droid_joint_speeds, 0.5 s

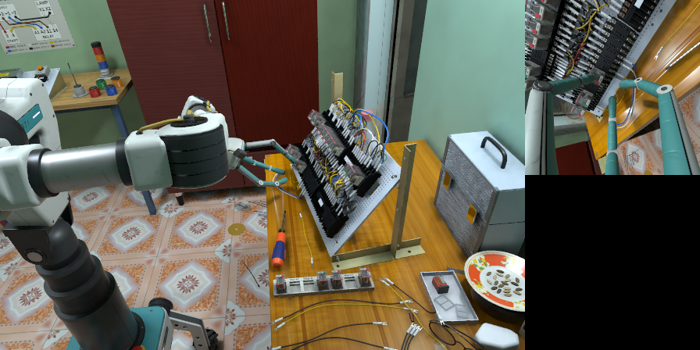R joints 95 -2 -104 102 -149 87 105, 581 195 80, 81 13 -57, -57 -8 -82, 42, tips 0 -42 200, 18 10 199, -17 10 199. Torso joints 262. Base. Camera 563 -655 672, -4 82 -57, 99 -2 -11

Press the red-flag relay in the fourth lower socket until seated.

[0.05, -0.01, 0.06, 0.18, 0.06, 0.19, 0.07, 0.79, 0.000, -0.004, -0.007, 0.000, 0.000, 0.000, 0.000, 0.000, 0.000, 0.000, 0.000, 0.001, 0.000]
